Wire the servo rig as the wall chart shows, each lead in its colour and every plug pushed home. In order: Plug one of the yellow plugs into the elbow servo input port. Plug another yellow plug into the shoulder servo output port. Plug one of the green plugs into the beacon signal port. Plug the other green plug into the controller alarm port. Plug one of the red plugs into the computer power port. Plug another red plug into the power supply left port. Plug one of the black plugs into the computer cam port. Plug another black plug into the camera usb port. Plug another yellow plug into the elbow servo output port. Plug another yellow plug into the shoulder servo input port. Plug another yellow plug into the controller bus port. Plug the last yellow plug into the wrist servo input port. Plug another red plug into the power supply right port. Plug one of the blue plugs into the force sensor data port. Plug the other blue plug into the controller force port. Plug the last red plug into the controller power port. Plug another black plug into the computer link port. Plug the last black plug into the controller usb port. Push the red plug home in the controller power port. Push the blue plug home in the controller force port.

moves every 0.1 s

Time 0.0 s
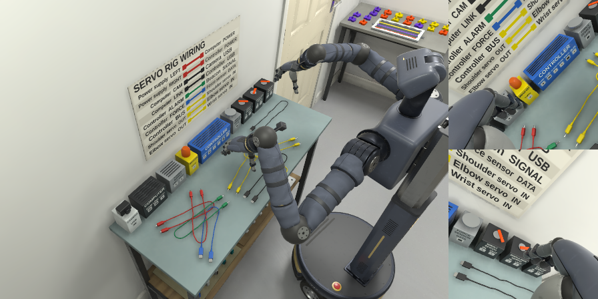C547 R564718552500600500434500575096t515488623i521606624m504606625r487607622l472604602e645695577 L512725450500600500566500425096t515512623i521394624m504394625r487393622l472396602e553736385

hold
B500500502
B500500507
B500500515
B500500523
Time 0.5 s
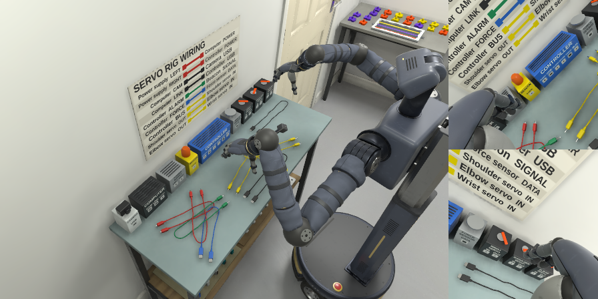C547 R562718549500600500432500573096t515488623i521606624m504606625r487607622l472604602e642695576 L513725445500600500568500427096t515512623i521394624m504394625r487393622l472396602e555736383

L500500498 B500500530
B500500536
R500500499 B500500543
B500500549
B500500555
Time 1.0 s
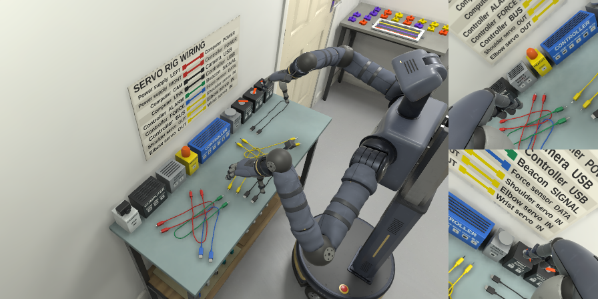C547 R549718531500600500421500561096t515488623i521606624m504606625r487607622l472604602e626695572 L518725421500600500579500439096t515512623i521394624m504394625r487393622l472396602e568736368

R500499499 B500500560
L501500499 B500500565
R500500499 B500500569
B500500572
B500500575
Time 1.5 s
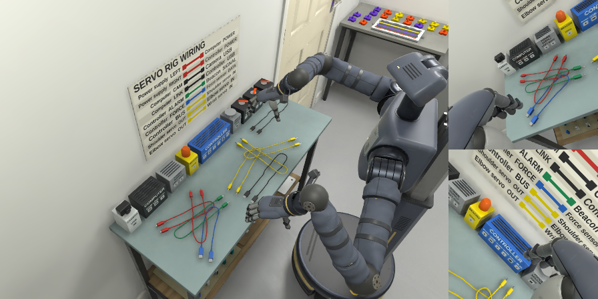C547 R535718499500600500408500538096t515488623i521606624m504606625r487607622l472604602e599695558 L534725384500600500592500462096t515512623i521394624m504394625r487393622l472396602e595736346

B500500579
B500500581
B500500582
B500500582
L501499500 B500500583
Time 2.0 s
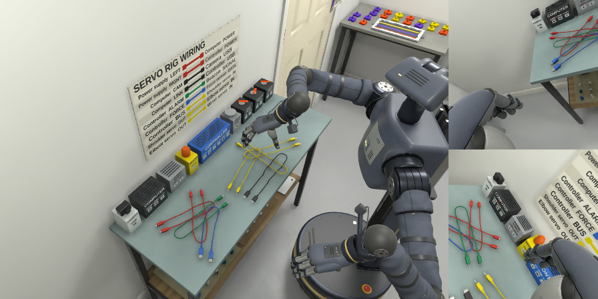C547 R530718457500600500400500508096t515488623i521606624m504606625r487607622l472604602e573695533 L564725347500600500600500492096t515512623i521394624m504394625r487393622l472396602e634736331

B500500582
B500500580
L500500500 B500500578
B500500576
B500500573
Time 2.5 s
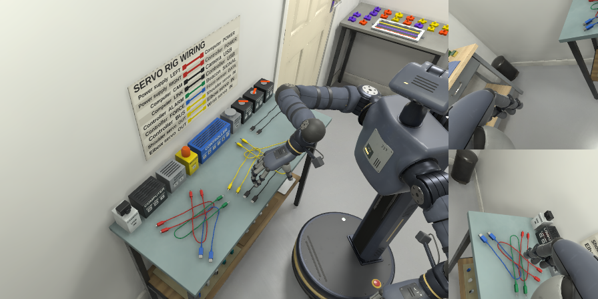C547 R538718417500600500402500478096t515488623i521606624m504606625r487607622l472604602e556695502 L603725322500600500597500522096t515512623i521394624m504394625r487393622l472396602e675736327

B500500569
B500500564
B500500559
B500500553
L499500501 B500500547
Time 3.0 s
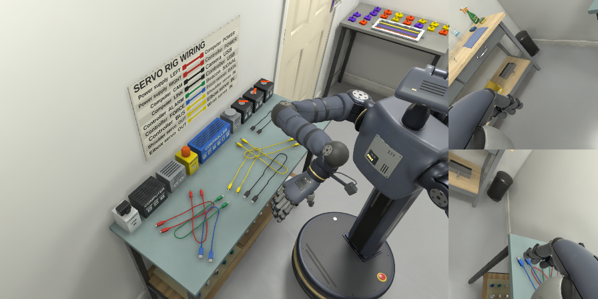C547 R552718389500600500410500456096t515488623i521606624m504606625r487607622l472604602e549695475 L637725312500600500590500544096t515512623i521394624m504394625r487393622l472396602e707736334

B500500541
R499500501 L499499501 B500500535
B500500529
B500500521
R499500501 L499500500 B500500514
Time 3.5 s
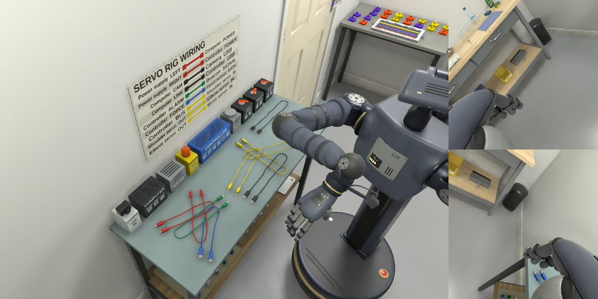C547 R561718377500600500416500446096t515488623i521606624m504606625r487607622l472604602e549695461 L654725310500600500584500554096t515512623i521394624m504394625r487393622l472396602e723736340

R499500502 L498500500 B500500506
B505500502
B517500500
B532500499
B544500499
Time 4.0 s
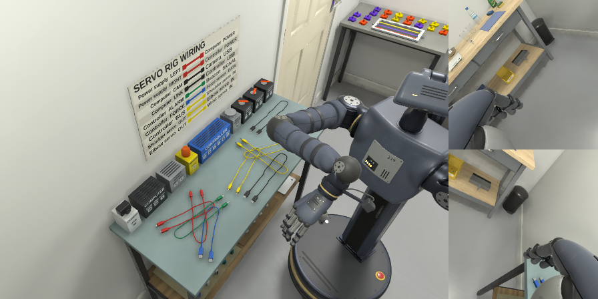C547 R554717372500600500416499446096t515488623i521606624m504606625r487607622l472604602e542695456 L647725305499600500584501554096t515512623i521394624m504394625r487393622l472396602e718736337

B552500500
B557500500
B557500500
B552500500
B543500501
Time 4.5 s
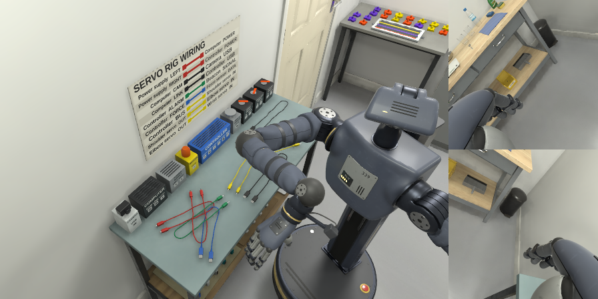C547 R527718354500600500416500446096t515488623i521606624m504606625r487607622l472604602e518695439 L621725288500600500584500554096t515512623i521394624m504394625r487393622l472396602e693736321

B530500501
B515500500
B504500497
B500500491
B499500483
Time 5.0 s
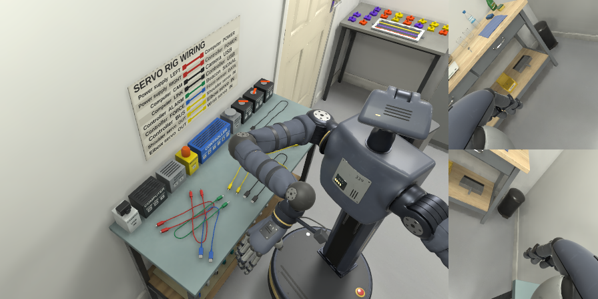C547 R523718353500600500415500447096t515488623i521606624m504606625r487607622l472604602e511695436 L615725286500600500585500553096t515512623i521394624m504394625r487393622l472396602e685736316

B500500474
R497501500 L497500500 B500500466
R498500501 B500500459
R500499502 L500499502 B500500452
B500500445
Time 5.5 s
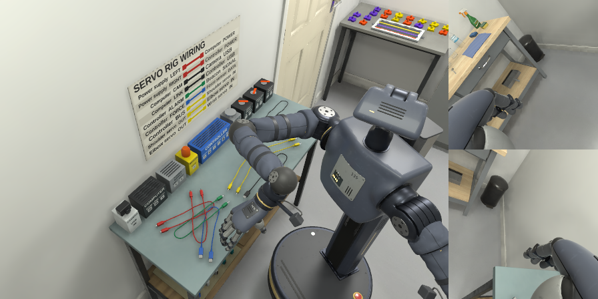C547 R510718370500600500408500460096t515488623i521606624m504606625r487607622l472604602e511695452 L591725289500600500592500540096t515512623i521394624m504394625r487393622l472396602e668736309

R499500501 B500500439
L498500500 B500500434
B500500429
B500500425
B500500423
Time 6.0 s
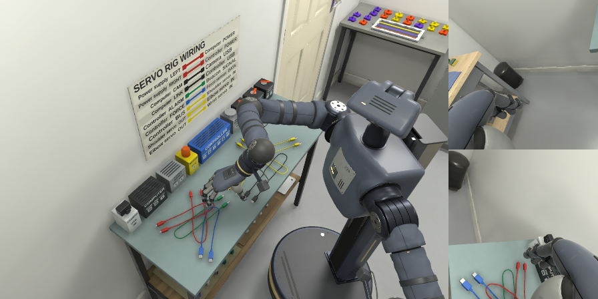C547 R496718404500600500401500486096t515488623i521606624m504606625r487607622l472604602e519695482 L552725304500600500599500514096t515512623i521394624m504394625r487393622l472396602e633736302

B500500421
L500500501 B500500419
B500500419
B500500420
R501500501 B500500421
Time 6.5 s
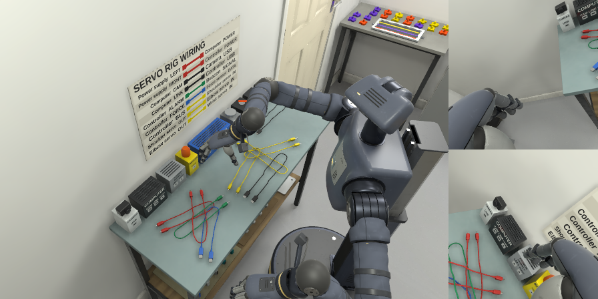C547 R492718445500600500402500517096t515488623i521606624m504606625r487607622l472604602e537695512 L515725333500600500599500483096t515512623i521394624m504394625r487393622l472396602e591735307

B500500423
B500500426
B500500431
B500500436
L501500499 B500500441
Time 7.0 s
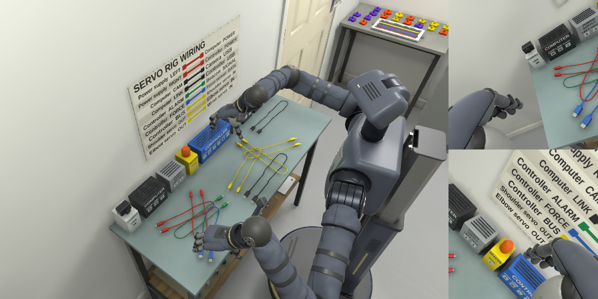C547 R499718481500600500410500543096t515488623i521606624m504606625r487607622l472604602e561695534 L491725367500600500590500457096t515512623i521394624m504394625r487393622l472396602e557735321

R500499499 B500500447
B500500454
B500500462
R500500499 B500500470
B500500478
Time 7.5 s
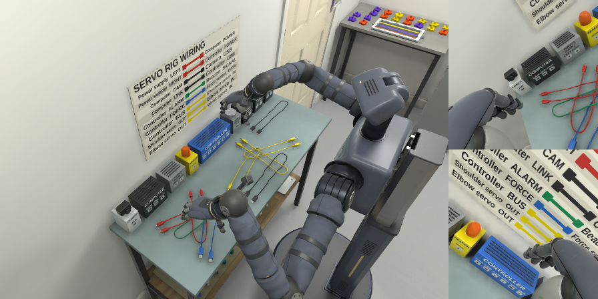C547 R507718500500600500417500556096t515488623i521606624m504606625r487607622l472604602e578695543 L482725388500600500583500444096t515512623i521394624m504394625r487393622l472396602e539736334

R500500499 L500500498 B500500486
R500500499 L501500498 B500500494
hold
hold
L500499500
hold
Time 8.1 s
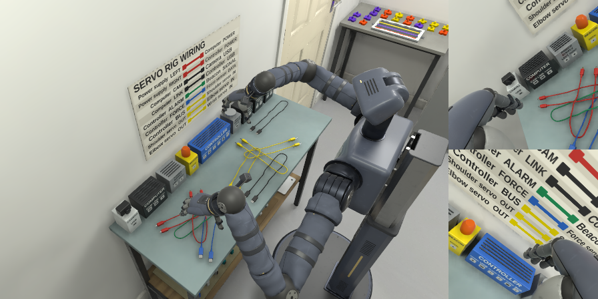C547 R508718502500600500418500558096t515488623i521606624m504606625r487607622l472604602e581695544 L481725390500600500582500442096t515512623i521394624m504394625r487393622l472396602e536736337

hold
hold
R500498500 L500498500
R500492500e500492500 L500492500e500492500
R500483500e500483500 L501483500e500484500
R501478500e500479500 L501478500e500479500
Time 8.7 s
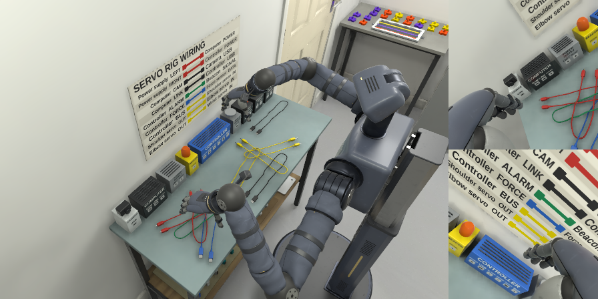C547 R508714502500600500418500558096t515488623i521606624m504606625r487607622l472604602e581691544 L481721390500600500582500443096t515512623i521394624m504394625r487393622l472396602e536732337

R501478500e500479500 L501477500e500478500
R500481500e500480501 L500480500e501480500
R500487500e500486501 L500488500e501487500
hold
hold
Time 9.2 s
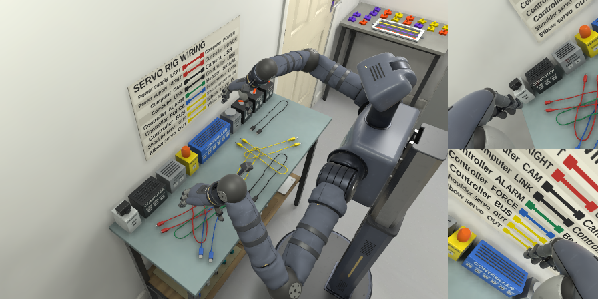C547 R508706501500600500418500558096t515488623i521606624m504606625r487607622l472604602e581683544 L482713390500600500582500442096t515512623i521394624m504394625r487393622l472396602e536724337

hold
hold
hold
hold
Ri498500500m500487500r500495501
Ri496500500m500461491r500472499l501485506
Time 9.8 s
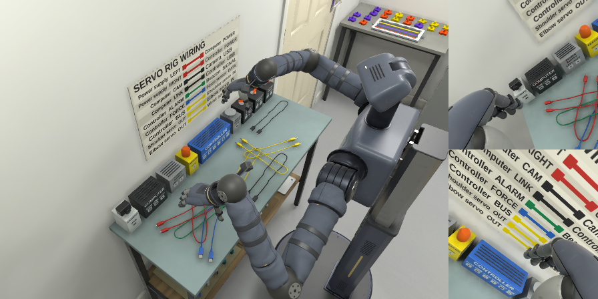C547 R508706502500600500418500558096t515488623i520606624m504599625r487604622l472604602e581683544 L482713390500600500582500443096t515512623i521394624m504394625r487393622l472396602e536724337

Ri495500500m501443468r501440477l505454502
Rm502453453r502441452l507436478
Ri498500500m502476459r504465447l506452454
Rr503491467l504480458
Rr500500488l501499479
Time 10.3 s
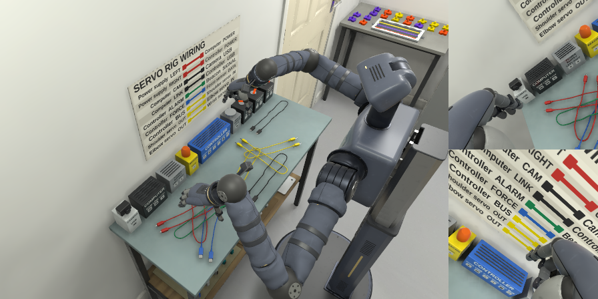C547 R508706502500600500418500558072t515488623i516605624m506544575r490540568l478538564e581683544 L482713390500600500582500443096t515512623i521394624m504394625r487393622l472396602e536724337

Rl500502494
R502500504500501500500t500506501i499494501r500500498l501501496
R507500512499503501500t500512501i499489501r500500499e510493510
R511505518498508502500t500513501i500488501e517488516
R514515521496516503500t500513500i500487500e517491516 L501499501
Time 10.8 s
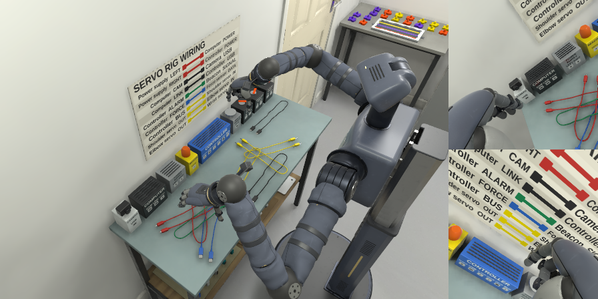C547 R511708507498600498424500565054t515500624i515593625m506543575r490540566l479539560e585680548 L482713390500600500582500442096t515512623i521394624m504394625r487393622l472396602e536724337

R513526520495522504500t500512500i500487500e514498514
R510536516495526506500t500513500i500487500e508503509
R508543513495528507500t500514500i500487500e504504505
R508545511496529507500t500512500i500488500e500507502
R508544511497529507500t500510500i500488500e496507498
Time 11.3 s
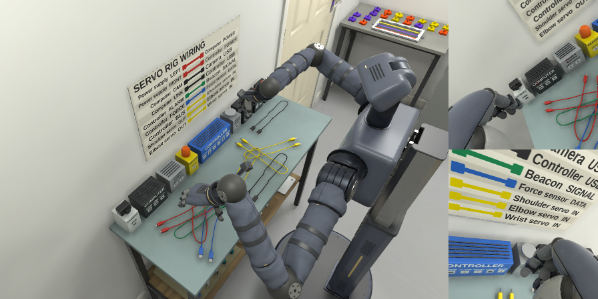C547 R516729515483598494466500594025t515519624i515573625m506543575r490540566l479539559e589681553 L482713390500600500582500442096t515512623i521394624m504394625r487393622l472396602e536724337

R508544510498529508500t500508500i500495500e493506495
R508544510499529509500t500507500i500495500e491508493
R508545510500529509500t500503500i500497500e489516492
R507545510500529508500i500499500e488527492
R507545509501529508500t500505499i500494499m500500499r500500499
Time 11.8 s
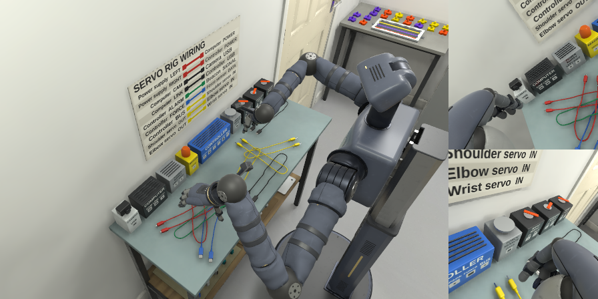C547 R520754521467594507521500598015t515526624i515567625m506543574r490540566l479539559e584690549 L482713390500600500582500443096t515512623i521394624m504394625r487393622l472396602e536724337

R508545509502529508500t500501500i500499500m500501500r499500500e486526486
R509544510503529508500t500505499i500495499m500500499r500500499e488523486
R509540512504527508500t500499500i500501500m500500501r500500501
R510532515505524506500
R510523516504519504500e498512495
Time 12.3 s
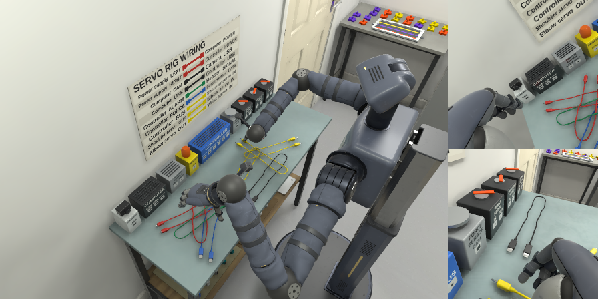C547 R524775529464588532565499576012t515528624i515565625m506543575r490540566l479539559e578705543 L481713390500600500582500443096t515512623i521394624m504394625r487393622l472396602e536724337

R509516515502511502500e500501499
R507510512501504501500e502499503
R504505506500501501500
hold
Rr500500499
hold
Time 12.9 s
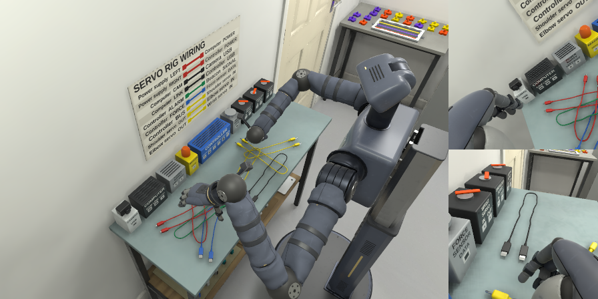C547 R527779533464586535570500571012t515527624i515566625m506543575r490540566l479539559e579705544 L481713390500600500582500443096t515512623i521394624m504394625r487393622l472396602e536724337

R498503502
R492512509500501500500t501509498i501492498m500500498r500501499l500500499
R488519513t500501500i500499500m500500499r500501500l500499500
R489519511500501500500t501510498i501491498m500500498r500500499l500500499
R494516507t499497501i499503501m500500501r500500501l500500501
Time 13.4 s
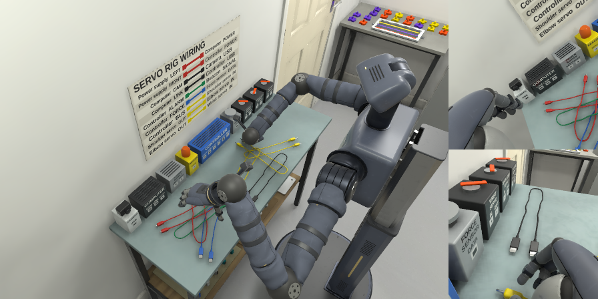C547 R523786537465587536571500570006t516532623i516562624m507543573r490540565l479539559e578710541 L481713390500600500582500443096t515512623i521394624m504394625r487393622l472396602e536724337

R498512503t500503499i500497499m499500500r499500500l500501500
R500508500500500500500t501511497i502489497m500500498r500500498l500500498
R500503500t501510497i502490497m500500497r500500497l501500497
Rt500507498i501494498m500500497r500500497l501500497
Rt500504499i500497499m500500497r500500497l501501498
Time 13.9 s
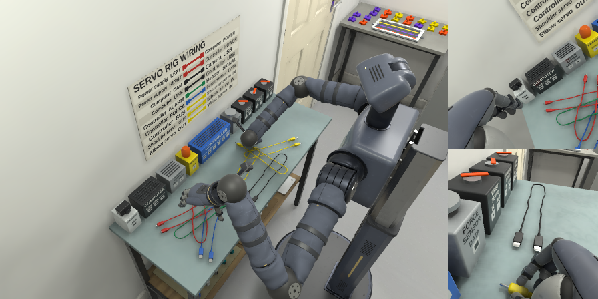C547 R522790538465587536571500570001t516535623i516559624m506543571r490540563l479539556e578712540 L482713390500600500582500443096t515512623i521394624m504394625r487393622l472396602e536724337

Rt500502500i500499500m500500497r500500497l501500498
Rt500501500i500499500m500500497l500500498
Rt501509497i501491497m500500497r500501497l500500498
Rt502519492i503481492
Rt503525489i504476489m500500497l500501498
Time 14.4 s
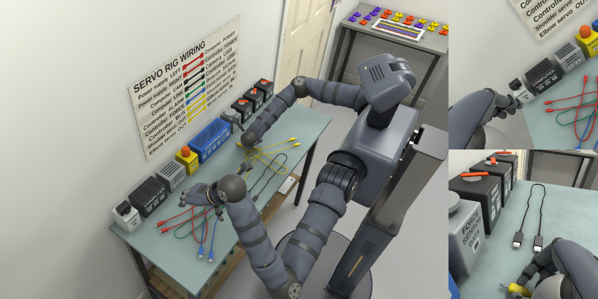C547 R522790538465587536571500570000t516536623i516558624m506544566r490541559l479540553e578712540 L482713390500600500582500443096t515512623i521394624m504394625r487393622l472396602e536724337

Rr500501498
Rt502525490i504476489m500501498
Ri504475488m500501498l500501499
Rt503525489r499501499l500501499
hold
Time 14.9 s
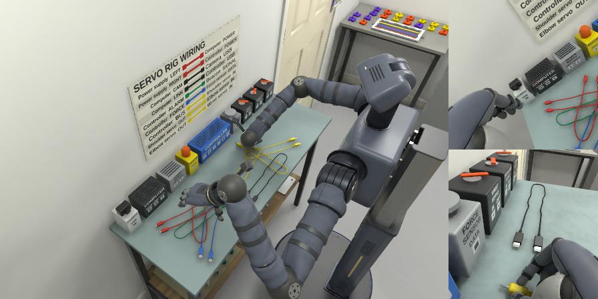C547 R522789538465587536571500570000t515536623i516558624m507545563r490542557l478542551e578712540 L482713390500600500582500443096t515512623i521394624m504394625r487393622l472396602e536724337

hold
hold
R500499500
R500495500
R500489500
R501483500
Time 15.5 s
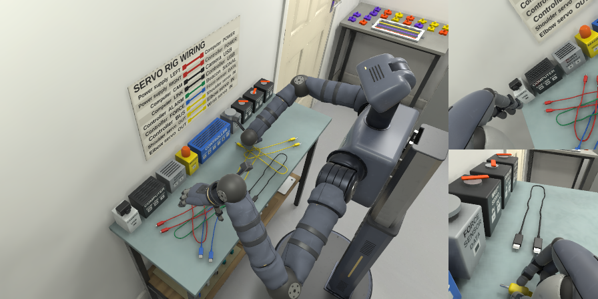C547 R522787538465587536571500570000t515536623i516558624m507545563r490542557l478542551e578710541 L481713390500600500582500443096t515512623i521394624m504394625r487393622l472396602e536724337

R501486500
R500493500
hold
hold
hold
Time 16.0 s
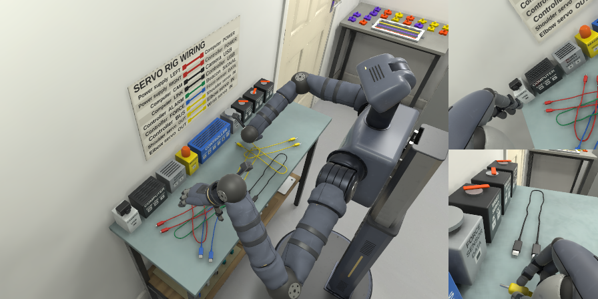C547 R522783538465587536571500570000t515536623i516558624m507545563r490542557l478542551e578708542 L481713390500600500582500443096t515512623i521394624m504394625r487393622l472396602e536724337

hold
hold
hold
R500488500
R501474499
R504461496503498502500
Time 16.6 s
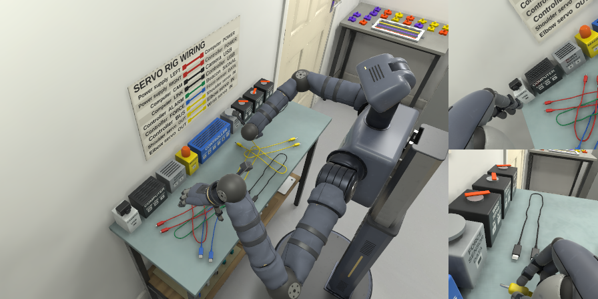C547 R522778538465587536571500570000t515536623i516558624m507545563r490542557l478542551e578705543 L481713390500600500582500443096t515512623i521394624m504394625r487393622l472396602e536724337

R508454492505497505500
R510451489507495508500e504465505
R510451488508494509500e503456500
R511452488508495508500e503450495
R511453487507495508500t505524489r500501499e504449490
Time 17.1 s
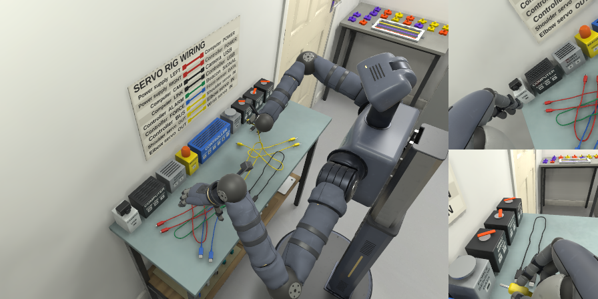C547 R527751532450576542564500576000t515537623i516558624m507545563r490542557l478542551e581683544 L482713390500600500582500442096t515512623i521394624m504394625r487393622l472396602e536724337

R511452487507494508500e507450488
R512452488507494508500e510451486
R512452488506495508500e513453486
R511452488505494508500e517454484
R510452489505494508500e521455484
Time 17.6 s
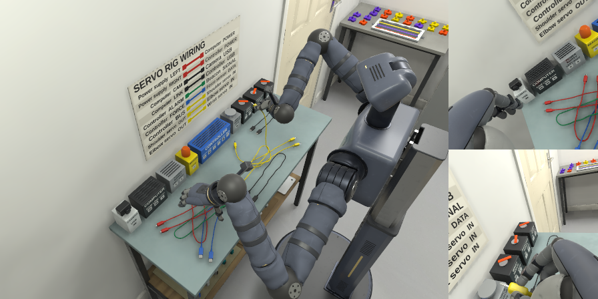C547 R532724525434561544555500584000t516536623i516558624m507545563r490543556l478542551e587656537 L482713390500600500582500442096t515512623i521394624m504394625r487393622l472396602e536724337

R509451490505495507500e523461487
R508451491505495507500e528460485
R508451493504494507500e531464487
R507450494504494507500e533472496
R506450495504494507500e532479501
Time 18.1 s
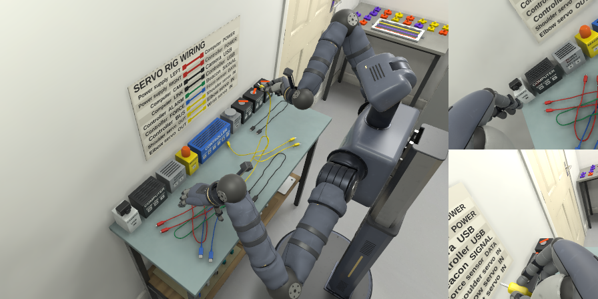C547 R537696520421547540545500589000t516536623i516558624m507545563r490543556l478542551e603636531 L482713390500600500582500442096t515512623i521394624m504394625r487393622l472396602e536724337

R505450496503494507500e533482502
R504449497503494506500
R502449498503494505500
R501449499502494505500
R501449501501494505500
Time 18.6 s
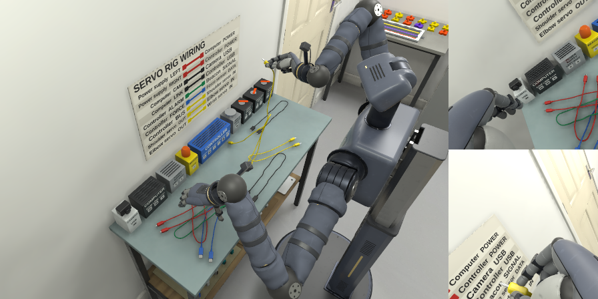C547 R538667518413536532535500594000t516536623i516558624m507545563r490543556l478542551e621628533 L482713390500600500582500442096t515512623i521394624m504394625r487393622l472396602e536724337

R501449501501494505500
R501450501502494504500
R501452501501494503500
R500461501500495502500
R500472501501497502500t502524490
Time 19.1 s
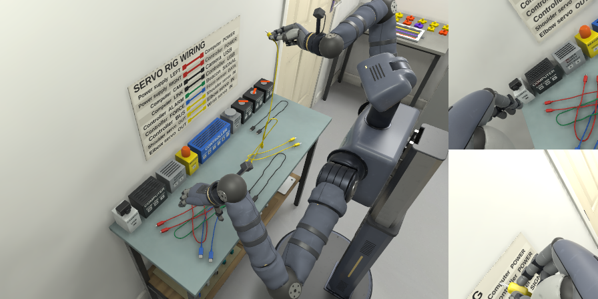C547 R538641519408530523524500597000t517536623i516558624m507545563r490543556l478542551e633627537 L482713390500600500582500442096t515512623i521394624m504394625r487393622l472396602e536724337

R500485500501498501500
hold
hold
hold
hold
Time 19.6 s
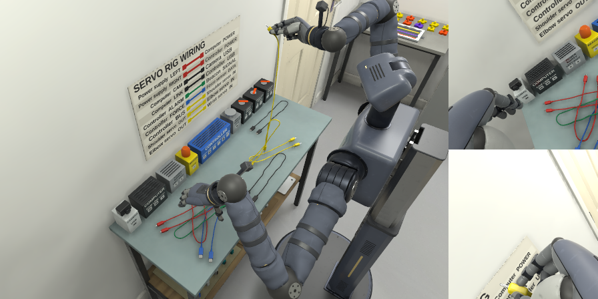C547 R538637519407529522523500597000t516536623i516558624m507545563r490543556l478542551e634627537 L482713390500600500582500443096t515512623i521394624m504394625r487393622l472396602e536724337

hold
hold
R500500501
hold
hold
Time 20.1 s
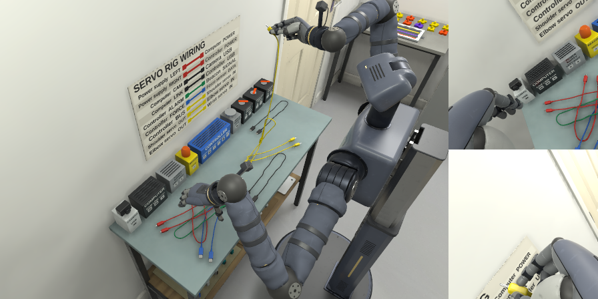C547 R538637519407529522523500597000t516536623i516558624m507545563r490543556l478542551e634627537 L482713390500600500582500443096t515512623i521394624m504394625r487393622l472396602e536724337

hold
hold
hold
R508504511500501500500
R517507523500502500500
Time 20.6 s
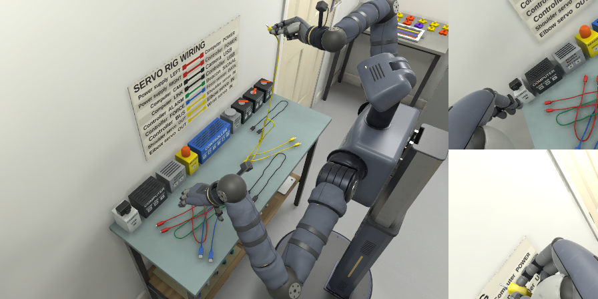C547 R539638521407529522523500597000t516536623i516558624m507545563r490543556l478542551e636628538 L481713390500600500582500443096t515512623i521394624m504394625r487393622l472396602e536724337

R525509533500503499500
R529511539499504498500
R530513541499504498500
R529513539500504498500
R527517538500504497500e531524520
